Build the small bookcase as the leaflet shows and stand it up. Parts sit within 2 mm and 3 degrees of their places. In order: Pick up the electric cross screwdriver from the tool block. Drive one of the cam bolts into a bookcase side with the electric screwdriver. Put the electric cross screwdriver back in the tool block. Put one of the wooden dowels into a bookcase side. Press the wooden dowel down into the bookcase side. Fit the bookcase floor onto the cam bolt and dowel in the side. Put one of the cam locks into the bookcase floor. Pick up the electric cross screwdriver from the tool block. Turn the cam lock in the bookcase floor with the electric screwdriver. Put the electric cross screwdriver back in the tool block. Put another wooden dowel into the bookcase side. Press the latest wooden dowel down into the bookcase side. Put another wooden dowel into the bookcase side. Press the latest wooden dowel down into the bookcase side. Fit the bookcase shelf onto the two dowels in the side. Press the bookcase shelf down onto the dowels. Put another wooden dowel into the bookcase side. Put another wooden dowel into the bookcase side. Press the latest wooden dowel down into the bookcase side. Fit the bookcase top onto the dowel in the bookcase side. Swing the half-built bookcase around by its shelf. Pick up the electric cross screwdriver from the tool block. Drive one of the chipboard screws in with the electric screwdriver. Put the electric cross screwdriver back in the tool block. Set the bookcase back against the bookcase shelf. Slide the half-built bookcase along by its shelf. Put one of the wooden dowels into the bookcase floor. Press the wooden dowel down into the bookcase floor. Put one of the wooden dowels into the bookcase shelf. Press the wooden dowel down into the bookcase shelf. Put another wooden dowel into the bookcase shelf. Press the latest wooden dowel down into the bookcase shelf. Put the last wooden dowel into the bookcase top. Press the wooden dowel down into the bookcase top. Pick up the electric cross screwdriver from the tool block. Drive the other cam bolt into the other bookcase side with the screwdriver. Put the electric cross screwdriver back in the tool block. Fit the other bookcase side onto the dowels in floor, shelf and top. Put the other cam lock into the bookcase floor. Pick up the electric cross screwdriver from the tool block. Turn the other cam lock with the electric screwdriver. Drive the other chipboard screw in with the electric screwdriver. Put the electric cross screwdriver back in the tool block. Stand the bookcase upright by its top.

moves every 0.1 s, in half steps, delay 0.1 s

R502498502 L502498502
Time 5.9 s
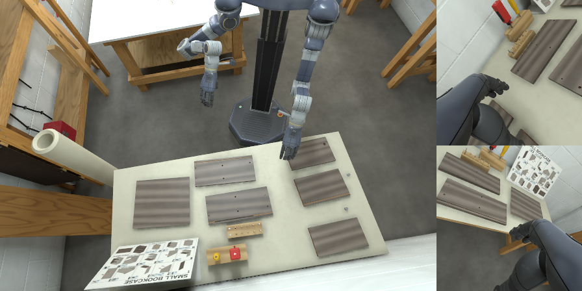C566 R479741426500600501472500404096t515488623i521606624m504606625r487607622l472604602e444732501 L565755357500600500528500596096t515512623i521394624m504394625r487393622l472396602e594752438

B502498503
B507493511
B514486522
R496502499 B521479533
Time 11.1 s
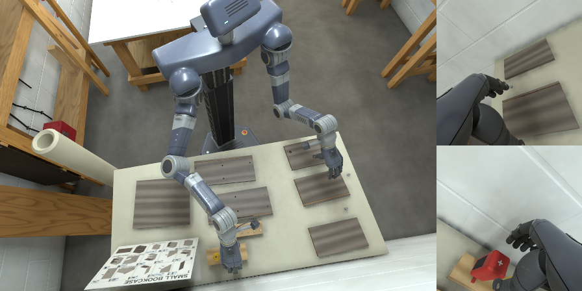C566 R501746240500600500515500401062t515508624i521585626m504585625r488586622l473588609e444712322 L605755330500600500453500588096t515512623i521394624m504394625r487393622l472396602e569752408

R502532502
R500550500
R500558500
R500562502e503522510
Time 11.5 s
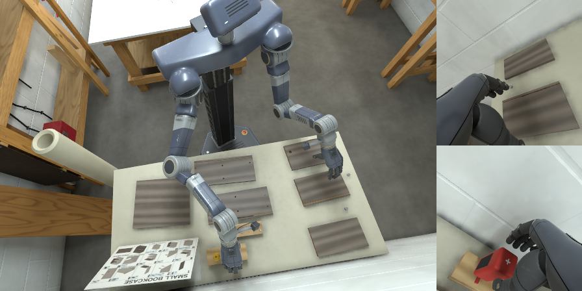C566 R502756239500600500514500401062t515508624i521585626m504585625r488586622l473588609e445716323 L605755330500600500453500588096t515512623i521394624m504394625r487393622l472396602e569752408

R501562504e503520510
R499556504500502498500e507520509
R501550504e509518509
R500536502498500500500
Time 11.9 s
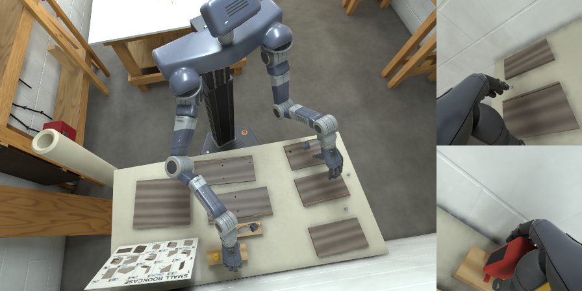C566 R502769239501600500513500401062t515508624i521585626m504585625r488586622l473588609e446721325 L605754330500600500453500588096t515512623i521394624m504394625r487393622l472396602e569752408

R500516502
hold
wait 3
R499498504
R499498506
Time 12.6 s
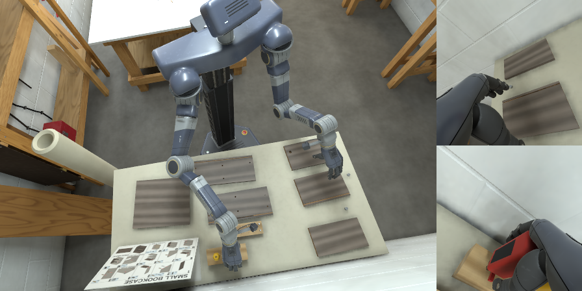C566 R502771239500600500513500401062t515508624i521585626m504585625r488586622l473588609e446722326 L605755330500600500453500588096t515512623i521394624m504394625r487393622l472396602e569752408

hold
hold
hold
Rt500505500i500496500m500495500r500495500l500495500
hold
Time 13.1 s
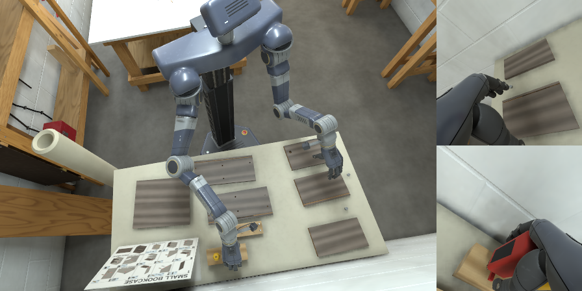C566 R502771240500600500513500401061t515509624i521585626m504584625r488585622l473587609e445722326 L605755330500600500453500588096t515512623i521394624m504394625r487393622l472396602e569752408

Ri500496500m500495500r500495500l500496500
Rt500504500i500495500m500495500r500495500l500496500
Rt500504500i500495500m500495500r500495500l500495500
Rt500504500i500495500m500495500r500495500
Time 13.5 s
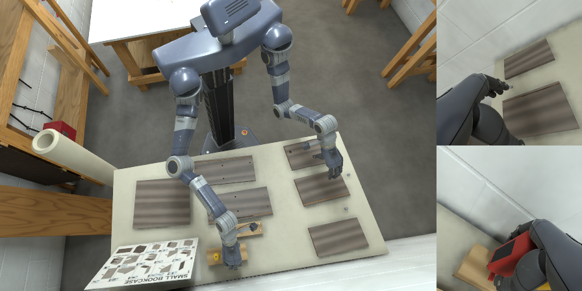C566 R502771240500600500513500401048t515515624i521578626m504577625r488578622l473580609e446722326 L605755330500600500453500588096t515512623i521394624m504394625r487393622l472396602e569752408

Rt500504500i500494500m500495500r500495500l500496500
Rt500498500i500494500m500495500r500495500l500495500
Rt500499500i500499500m500499500r500494500l500495500
Rt501521496i500490498m500494498l500495500
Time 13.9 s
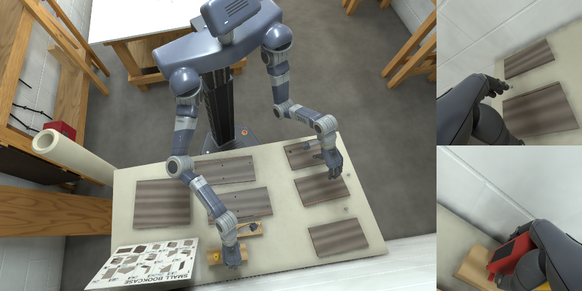C566 R502771239500600499513499401044t515515624i521574626m504574626r488572622l473574609e445722326 L605755330500600500453500588096t515512623i521394624m504394625r487393622l472396602e569752408

Rt504543486i499479494m500489496
Rt506552475i499470489m500484494r500491498
Rt506548476m501484494r501490497
Rt506549474i500467488m501480493l500497500
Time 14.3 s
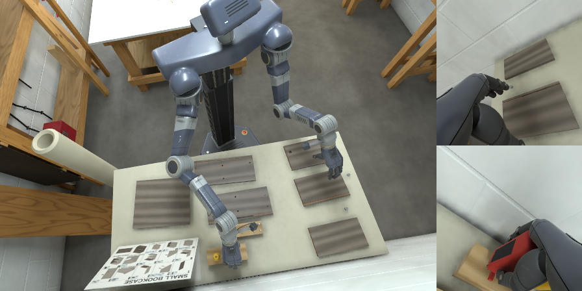C566 R502771240500600500513499401035t516523624i520573625m504573625r487569622l473571609e445722326 L605755330500600500453500588096t515512623i521394624m504394625r487393622l472396602e569752408

Ri500467488
Rm500481494l500497500
Rt506549474m499479493r500497500
hold
R501494504
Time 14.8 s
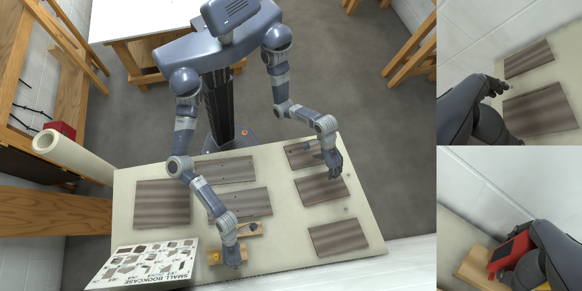C566 R502771240500600500513500401035t515523624i525573625m505574626r488564621l472568609e446722326 L605755330500600500453500588096t515512623i521394624m504394625r487393622l472396602e569752408

R501474504r500497499
R500452502
R500438502
R501432504
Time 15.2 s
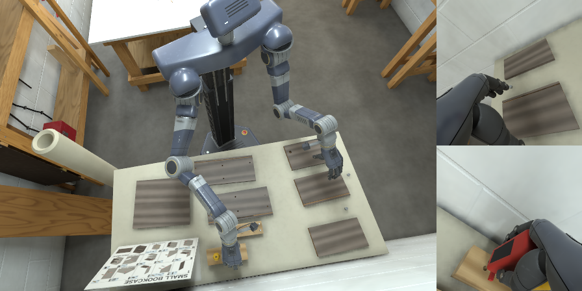C566 R502763239500600500513500401035t515523624i525573625m505574626r487563620l472568609e445720325 L605755330500600500453500588096t515512623i521394624m504394625r487393622l472396602e569752408

R501434504t507550473i495467487r501499500
R503440506
R515460524t508549474r500498500e499484492 L500500502
R530478546t510550473r499500500e498498498
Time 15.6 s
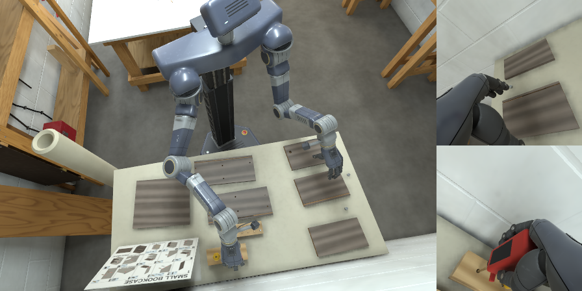C566 R503752241500600499513499401035t513523624i533570625m506575626r488561620l472568609e444715323 L605755330500600500453500588096t515512623i521394624m504394625r487393622l472396602e569752408

R543488567e503510504
R555488579500498500500t512551473i487468487r500503501e509512505
R561488581e518510502
R563492578r501500500e526508499
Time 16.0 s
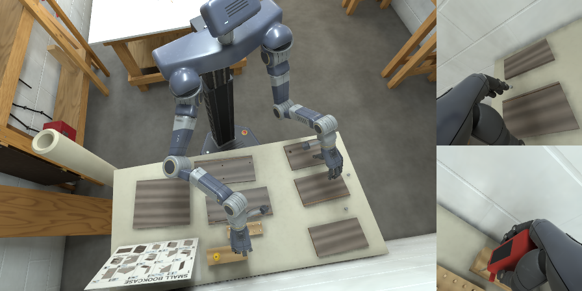C566 R514750257500600499514499401035t518523624i521573626m503573626r487561620l472568609e445718324 L605755330500600500453500588096t515512623i521394624m504394625r487393622l472396602e569752408

R568502572t507550473i499466487r500504501e536508497
R569510563502498502500r500508502e544506496
R561512550e542504496
R547510538t502550473i496465486m502482493r500502501e534504499
